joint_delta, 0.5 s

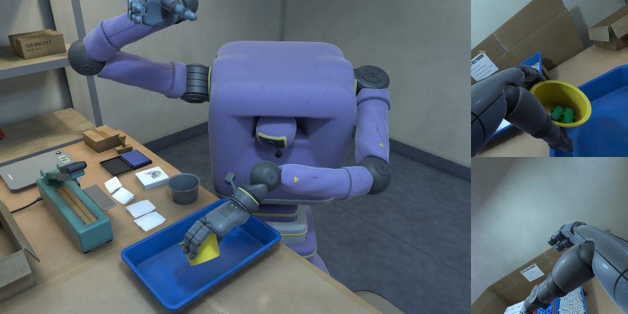R joints 136 57 -63 132 53 -100 147, 467 -247 576, 87 48 -12, 49 -87 12, 83, tips 17 -11 104, 26 92 107, 7 92 107. L joints 76 -1 -70 81 30 -52 47, 584 -176 119, 17 -36 -92, -76 55 -36, 73, tips 16 7 105, 26 -82 107, 7 -82 107. Torso joints 218. Camera 1204 -74 704, -86 -5 -50, -6 100 0

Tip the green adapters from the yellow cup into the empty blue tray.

R501499500499501500499500 L583473354492401519532485t501491502i500509500m500505499 T499
